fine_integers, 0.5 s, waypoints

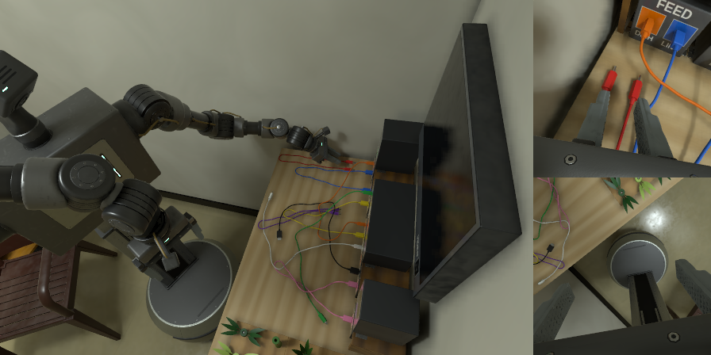R 455 40 468, 0 0 -100, 1 -100 0, 110. L 409 755 56, 62 45 -64, 59 -81 0, 28. Base. Camera 835 32 1084, -47 37 -80, 74 66 -13
45477,4018,46767,31399,81,7,11000,40933,75538,5617,-25004,-8182,-11641,2781,0,0,0

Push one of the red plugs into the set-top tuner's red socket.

45467,4025,46755,31412,8,-20,11000,45446,76437,2007,-25013,-8170,-11646,2781,32,1,-4
